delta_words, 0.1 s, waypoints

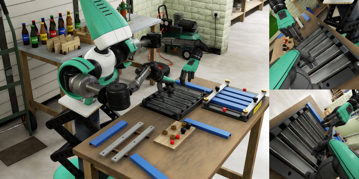R 165 857 1598, 20 96 -18, 63 1 78, 44, tips 15 18 125, 23 76 125, 7 76 125, -10 42 64, -22 39 58. L 293 858 1783, 1 100 1, 63 -1 77, 45, tips 15 -17 124, 24 -77 125, 6 -77 125, -9 -40 61, -22 -40 54. Base. Camera 940, 0 45 89, 100 0 0

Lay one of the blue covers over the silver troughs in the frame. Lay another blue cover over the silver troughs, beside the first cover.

R right 54 up 13 near 54 tipaway 3 ccw 1 tipleft 3t500500500i500500500m500500500r500499501l501500501 L right 41 up 10 away 58 tipaway 0 open 1t500500500i500500500m500499500r500500503l500501504 B500500500
